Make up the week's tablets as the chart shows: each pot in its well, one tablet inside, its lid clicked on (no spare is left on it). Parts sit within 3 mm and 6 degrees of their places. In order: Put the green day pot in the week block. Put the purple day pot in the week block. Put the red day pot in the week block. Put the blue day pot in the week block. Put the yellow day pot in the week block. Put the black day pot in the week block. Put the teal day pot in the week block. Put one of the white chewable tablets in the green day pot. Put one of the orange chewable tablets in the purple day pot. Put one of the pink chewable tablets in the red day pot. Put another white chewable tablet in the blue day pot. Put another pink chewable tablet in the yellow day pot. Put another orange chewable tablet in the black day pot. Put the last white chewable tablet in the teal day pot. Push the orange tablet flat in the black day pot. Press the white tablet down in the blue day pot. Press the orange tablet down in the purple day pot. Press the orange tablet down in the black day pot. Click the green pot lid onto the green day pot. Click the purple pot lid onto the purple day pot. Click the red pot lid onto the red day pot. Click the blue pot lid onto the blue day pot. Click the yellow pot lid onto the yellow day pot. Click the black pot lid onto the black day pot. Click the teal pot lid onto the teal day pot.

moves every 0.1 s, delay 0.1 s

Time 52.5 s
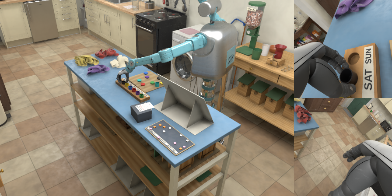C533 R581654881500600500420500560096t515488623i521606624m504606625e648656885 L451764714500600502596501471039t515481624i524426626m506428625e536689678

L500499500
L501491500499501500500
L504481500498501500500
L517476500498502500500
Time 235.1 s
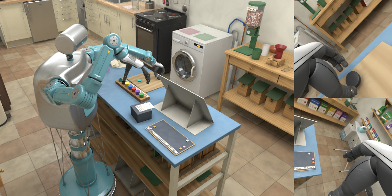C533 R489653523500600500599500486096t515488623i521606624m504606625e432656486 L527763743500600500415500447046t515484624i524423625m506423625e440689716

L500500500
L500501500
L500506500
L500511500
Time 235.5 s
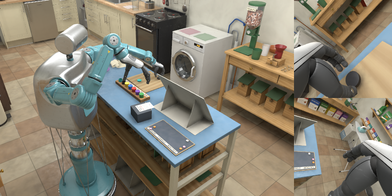C533 R489653523500600500599500486096t515488623i521606624m504606625e432656486 L527764743500600500415500447046t515484624i524423625m506423625e440689716

L500513500
L500511500t500497500i500503500m500502500
L500507500t500491500i500508500m500508500
L500504500t500488500i500512500m500511500
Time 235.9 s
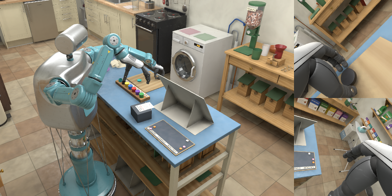C533 R489654523500600500599500486096t515488623i521606624m504606625e432656486 L527768743500600500415500447043t515483624i524424625m506424625e441691715

Lt500489500i500511500m500511500
Lt501493498i499503499m500502499
Lt502479494i498508497m499506497
Lt504466487i497514495m499512494
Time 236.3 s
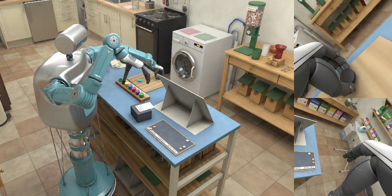C533 R489654523500600500599500486096t515488623i521606624m504606625e432656486 L527769743500600500415500447031t515477624i524431626m506431625e441692715

L499499500i498516495m499514494
L496494498t504467487i498519494m500517494
L491488497
L478485493499501500500
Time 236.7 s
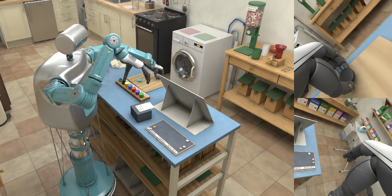C533 R489654523500600500599500486096t515488623i521606624m504606625e432656486 L526767742500600500415500447028t515474624i525431625m506431625e440691716

L465485488t503467487
L457487485500501500500
L454489483500502500500
L452492483
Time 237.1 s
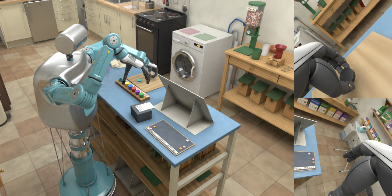C533 R489653523500600500599500486096t515488623i521606624m504606625e432656486 L511761737500600500414500449028t515474624i525431625m506431625e425685725

L451494483499502500500e452495511
L451495483e452497507
L451496482499502501500t504468488e453498506
L451497482e455498502
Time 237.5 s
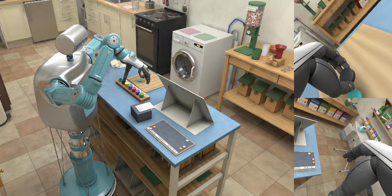C533 R489654523500600500599500486096t515488623i521606624m504606625e432656486 L490759729501600500413501451028t515474624i525431625m506431625e404683730

L451497483500502501500e454497499
L451497483e454496496
L451497483499502501500e453494493
L453498483t504469489i497517495m499516494e456494490
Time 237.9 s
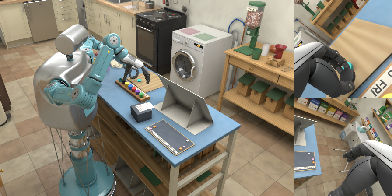C533 R489654523500600500599500486096t515488623i521606624m504606625e432656486 L469757722501600500412501453028t515474624i525431625m506431625e384682729

L457498485e461494488
L468500488500501501500
L479501492
L490501497
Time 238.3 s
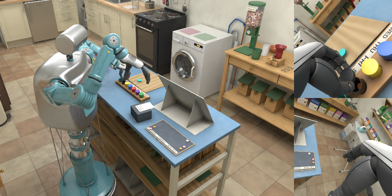C533 R489653523500600500599500486096t515488623i521606624m504606625e432656486 L454756715500600500411500455028t515474624i525431625m506431625e368679725

hold
L500500500
hold
L500501500
L499504499
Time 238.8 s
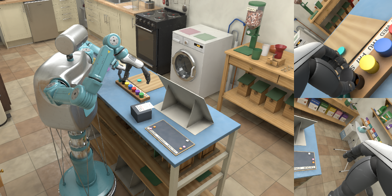C533 R489654523500600500599500486096t515488623i521606624m504606625e432656486 L452756715500600500411500455028t515474624i525431625m505431625e366679724

L498507498
L499508499
L499508500
L500508500
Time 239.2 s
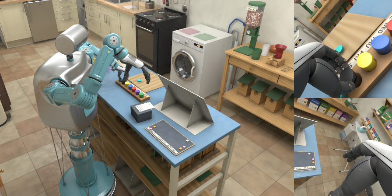C533 R489654523500600500599500486096t515488623i521606624m504606625e432656486 L451759715500600500411500454028t515474624i525431625m505431625e366680724

L500508499
L500508500
L500509500
L500510501
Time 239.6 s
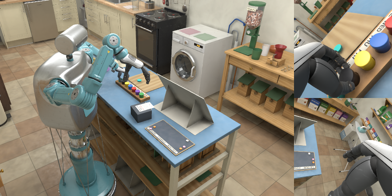C533 R489653522500600500599500486096t515488623i521606624m504606625e432656486 L451761714501600500411501455028t515475624i525432625m505431625e367681724

L500510501
L499510501t504466487i497517495
hold
hold
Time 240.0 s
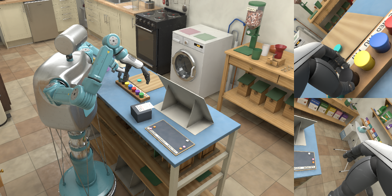C533 R489654522500600500599500486096t515488623i521606624m504606625e432656486 L452761714501600500411501455028t515475624i524432625m505432624e367681724

L499505501t502482495i499509498m500508498
L499500501t501500500i501500500m500501500
L499500501t500501500i500499500m500499500
Lt500501500i500499500m500499500
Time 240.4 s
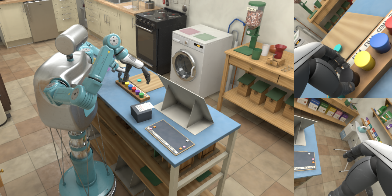C533 R489654523500600500599500486096t515488623i521606624m504606625e432656486 L452761715500600500411500455031t515477624i525431625m505431625e367681724

L499500500t500501500i500498500m500498500
Lt500502500i500498500m500498500
Lt500508500i499492500m500492500
L500499500t500507500i499493500m501493500
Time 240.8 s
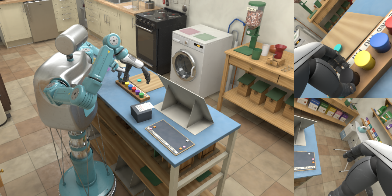C533 R489653523500600500599500486096t515488623i521606624m504606625e432656486 L451761715500600500411500455035t515478624i525428625m505428625e367680724

L502492501t500504500i499496500m501496500
L505485503
L516480508e507494503
L529480514e517499507
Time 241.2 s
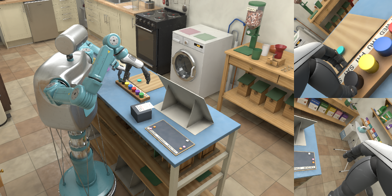C533 R489653523500600500599500486096t515488623i521606624m504606625e432656486 L453757716500600500411500454046t515484624i524422625m506422625e367679724

L538486519
L543493521
L544500522
L542507521
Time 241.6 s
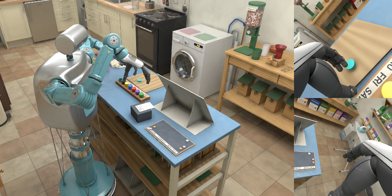C533 R489654523500600500599500486096t515488623i521606624m504606625e432656486 L469752724499600500411499455046t515484624i524423625m506423625e378679728

L536518518
L528525513
L516524508
L505518504
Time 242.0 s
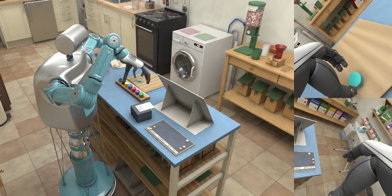C533 R489654523500600500599500486096t515488623i521606624m504606625e432656486 L483760731499600500411499455046t515484624i524423625m506423625e394681730

L500510501
hold
L500501500
hold
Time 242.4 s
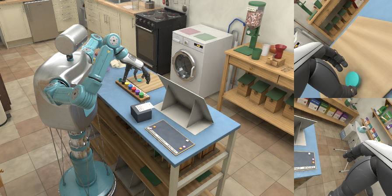C533 R489654523500600500599500486096t515488623i521606624m504606625e432656486 L484763731500600500411500455046t515484624i524423625m506423625e398682730

L499501500
L499506501
L499511501
L499512501
L500511500t500496500i500503500m500502500
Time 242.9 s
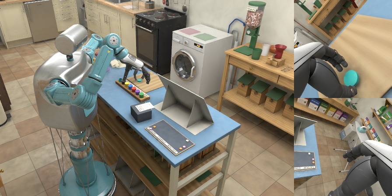C533 R489654523500600500599500486096t515488623i521606624m504606625e432656486 L484766732500600500411500454046t515484624i524423625m506423625e399682730

L500507500t500491500i500508500m500508500
L500504500t500487500i500512500m500511500
Li500511500m500511500
Lt501492498i500503499m500502499
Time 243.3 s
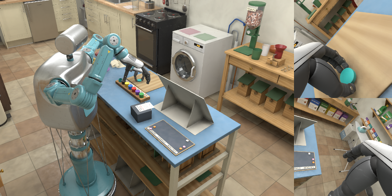C533 R489654523500600500599500486096t515488623i521606624m504606625e432656486 L484769732500600500411500455032t515477624i524429626m506429625e400682730

Lt502478493i498509497m500507496
Lt504466487i498515495m499512494
Lt504467487i498517495m499514494
Lt504466487i498520494m500517494
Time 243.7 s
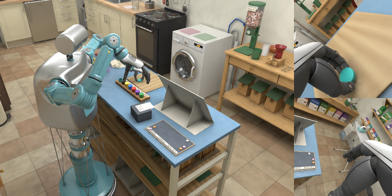C533 R489654523500600500599500486096t515488623i521606624m504606625e432656486 L484769732500600500411500455029t515474624i524430625m506430625e400682730

L499497500t504467487i497520494m500517494
L497491500
L489485498
L477481496e469496500
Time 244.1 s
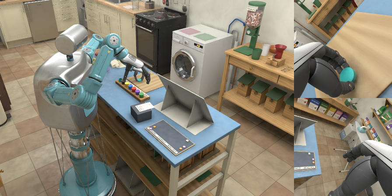C533 R489654523500600500599500486096t515488623i521606624m504606625e432656486 L483767732500600500411500455028t515474624i525430625m506431625e399682730

L466482495e459494498
L459485494e454492495
L455489493500501500500t504468487i497518494m500515494e453492491
L454492493e454490488
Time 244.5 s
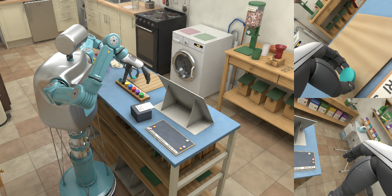C533 R489654523500600500599500486096t515488623i521606624m504606625e432656486 L470760730500600500411500454028t515474624i524430625m506431625e383679729

L455494493
L457494493
L465497494
L476499496
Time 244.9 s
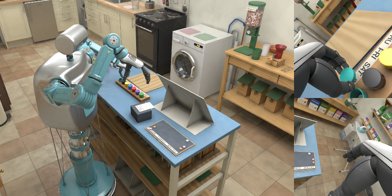C533 R489653523500600500599500486096t515488623i521606624m504606625e432656486 L450757726500600501411501455028t515474624i524430625m506431625e364675723

L486500498
hold
hold
hold
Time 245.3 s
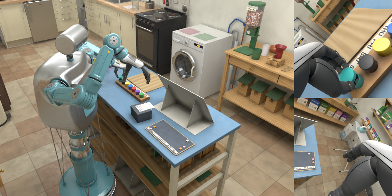C533 R489654523500600500599500486096t515488623i521606624m504606625e432656486 L443756725500600500411500455028t515474624i524430625m506431625e358672719

L500504500
L500508500
L500509500
L500508501
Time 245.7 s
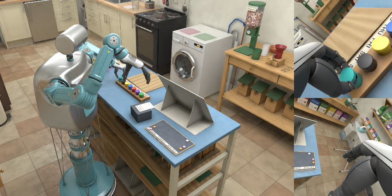C533 R489654523500600500599500486096t515488623i521606624m504606625e432656486 L443758725500600500411500455028t515474624i524430625m506431625e359673720

L500508500
L500508500
L500508500
L500510500t503466487i498519495
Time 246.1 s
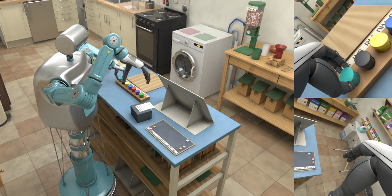C533 R489653523500600500599500486096t515488623i521606624m504606625e432656486 L444761725500600500411501455028t515474624i524430625m506431624e359676720

L499510500
L499510501
hold
hold
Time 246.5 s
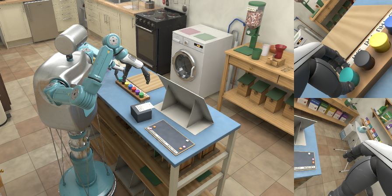C533 R489654522500600500599500486096t515488623i521606624m504606625e432656486 L444761725501600501411501455028t514474624i525431625m506432624e359676720

hold
L499505500t502482495i498509498m500508498
L499501500t501500500i500500501m500501500
L499501500t500501500i500499500m500499500
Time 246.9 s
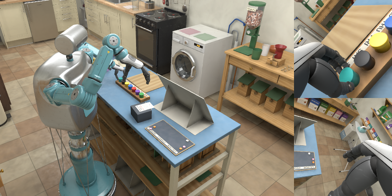C533 R489654522500600500599500486096t515488623i521606624m504606625e432656486 L444761725501600500411501455028t514474624i525431625m506431624e359676720

L499501500t500501500i500499500m500499500
Lt500501500i500498500m500498500
Lt500502500i500498500m500498500
L500500501t500509500i500493499m500492500
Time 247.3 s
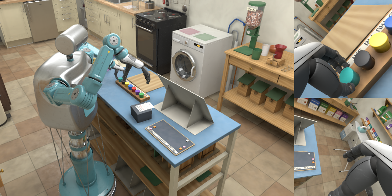C533 R489654523500600500599500486096t515488623i521606624m504606625e432656486 L443761725500600500411500455033t515477624i525428626m506429625e359676720

L500498501t500507500i499494499m500492500
L500490500i499496499m500495500
L500481499i499500500m500500501
L500469500t501500500e495478494
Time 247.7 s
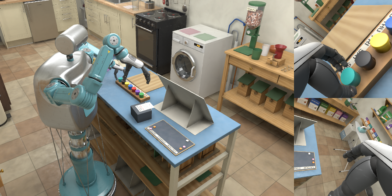C533 R489653523500600500599500486096t515488623i521606624m504606625e432656486 L443760725500600500411500455047t514484624i524422625m506421625e359674720

L500461500e493472491
L499466500
L500477500
L501489500
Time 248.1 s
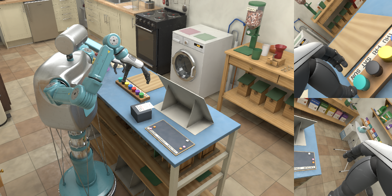C533 R489653523500600500599500486096t515488623i521606624m504606625e432656486 L443745725500600500411500455046t515484624i524423625m506423626e357664717

hold
hold
hold
hold
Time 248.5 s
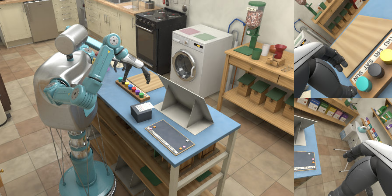C533 R489654523500600500599500486096t515488623i521606624m504606625e432656486 L443743725500600500411500455046t515484624i524423625m506423626e357661716

hold
hold
hold
hold
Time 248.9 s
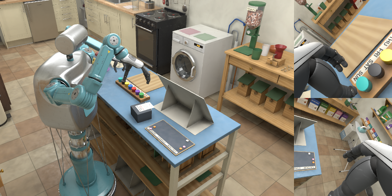C533 R489654523500600500599500486096t515488623i521606624m504606625e432656486 L443743725500600500411500455046t515484624i524423625m506423626e357661716

hold
hold
hold
hold
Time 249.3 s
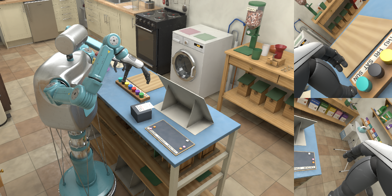C533 R489654523500600500599500486096t515488623i521606624m504606625e432656486 L443743725500600500411500455046t515484624i524423625m506423626e357661716

done
